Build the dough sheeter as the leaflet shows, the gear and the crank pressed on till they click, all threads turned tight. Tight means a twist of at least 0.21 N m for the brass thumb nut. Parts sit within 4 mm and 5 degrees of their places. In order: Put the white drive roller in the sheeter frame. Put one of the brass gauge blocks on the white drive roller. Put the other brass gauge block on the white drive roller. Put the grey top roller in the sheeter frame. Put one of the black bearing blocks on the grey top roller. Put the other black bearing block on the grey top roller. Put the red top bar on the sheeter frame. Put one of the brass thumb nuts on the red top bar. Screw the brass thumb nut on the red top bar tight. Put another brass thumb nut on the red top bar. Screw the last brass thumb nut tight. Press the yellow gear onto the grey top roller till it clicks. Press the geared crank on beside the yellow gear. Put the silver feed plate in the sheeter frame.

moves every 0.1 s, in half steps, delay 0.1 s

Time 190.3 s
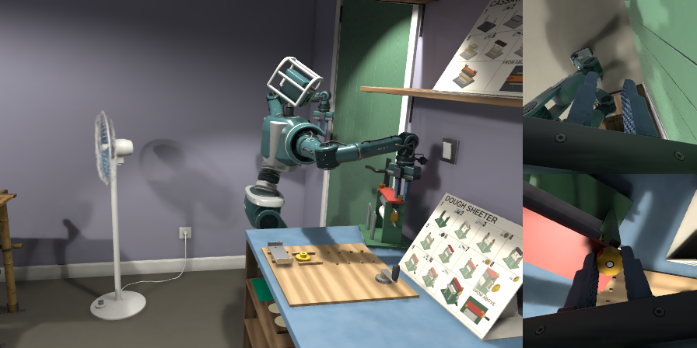C513 R638606635500600501555500416025e565567626 L593577861500600500595500467026e522533883

hold
hold
hold
R500498500502500499511
hold
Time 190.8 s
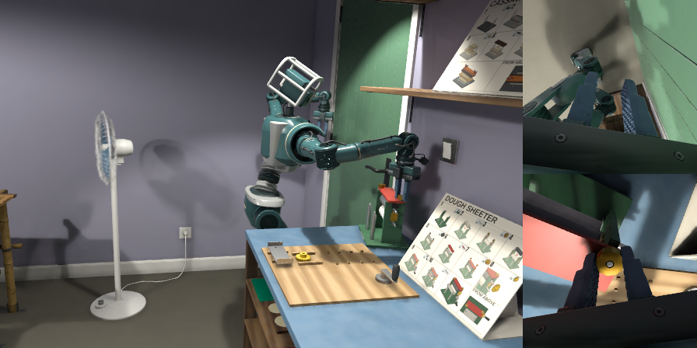C513 R638606635501600501554501416028e565567626 L593577861500600500595500467026e522533883

hold
hold
R500500500500490500500
R500502500500476500500
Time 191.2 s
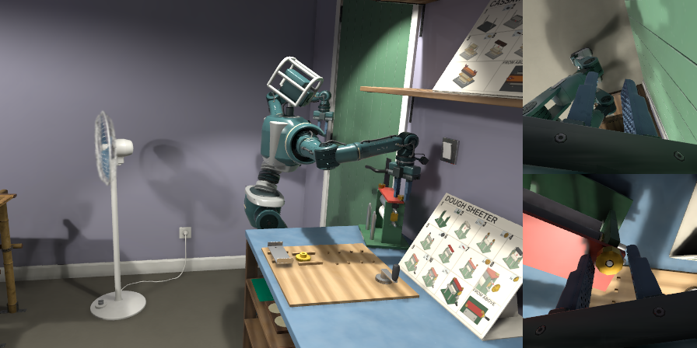C513 R638605635501600501556501417036e564567626 L593577861500600500595500467026e522533883

R500502500499452498500
R500502500499422498500
R500500500498400501500
R500500500498388501500
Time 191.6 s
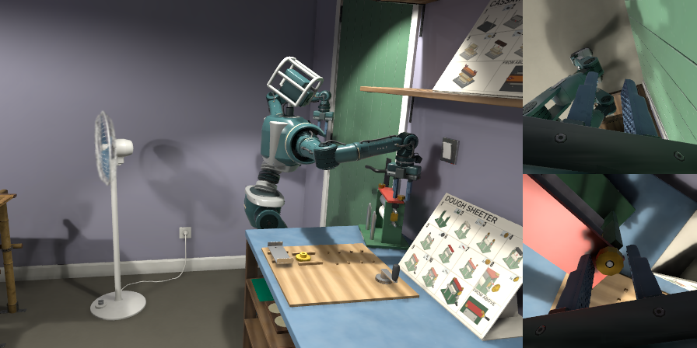C513 R638606635501600501589500455036e564566626 L593577861500600500595500467026e522533883

R501500502500386500500e499504498
R498500501499384498500
R500500500499384498500
R500500500498386501500
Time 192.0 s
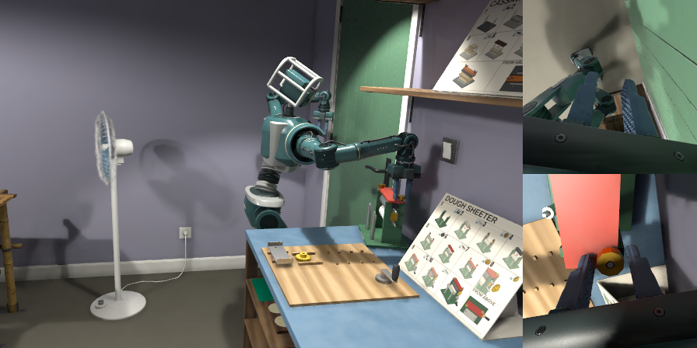C513 R638606635502600501593498536036e564567626 L593577861500600500595500467026e522533883

R500500500498386501500
R500500500497384499500
R500500500499384498500e500506500 Le500498500
R500500500500386500500
